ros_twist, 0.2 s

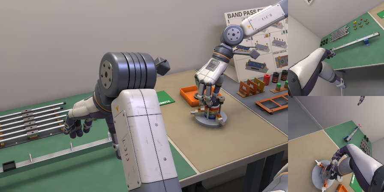R 500 -60 93, -1 1 -100, 6 100 1, 15, tips 16 31 124, 25 58 125, 6 63 125, -10 43 56, -22 42 51. L 438 446 241, 0 0 -100, -100 0 0, 96, tips 15 12 123, 21 -106 124, 4 -106 125, -13 -107 122, -28 -104 102. Base. Camera -7 771 665, 61 -62 -50, -72 -70 -1

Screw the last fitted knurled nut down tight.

right_twist: {linear: {x: 0.000, y: 0.000, z: 0.002}, angular: {x: -0.02, y: -0.01, z: 0.10}}
right_gripper: {position: 0.001}
right_thumb: {thumb_x: -0.009, thumb_y: -0.045, thumb_z: 0.022}
right_index: {index_x: 0.004, index_y: 0.024, index_z: 0.013}
right_middle: {middle_x: 0.001, middle_y: 0.025, middle_z: 0.014}
right_ring: {ring_x: 0.000, ring_y: 0.000, ring_z: 0.000}
right_little: {little_x: 0.000, little_y: 0.000, little_z: 0.000}
left_twist: {linear: {x: 0.000, y: 0.000, z: 0.000}, angular: {x: 0.00, y: 0.00, z: 0.00}}
left_gripper: {position: 0.096}
left_thumb: {thumb_x: 0.000, thumb_y: 0.000, thumb_z: 0.000}
left_index: {index_x: 0.000, index_y: 0.000, index_z: 0.000}
left_middle: {middle_x: 0.000, middle_y: 0.000, middle_z: 0.000}
left_ring: {ring_x: 0.000, ring_y: 0.000, ring_z: 0.000}
left_little: {little_x: 0.000, little_y: 0.000, little_z: 0.000}
cmd_vel: {linear: {x: 0.000, y: 0.000}, angular: {z: 0.00}}
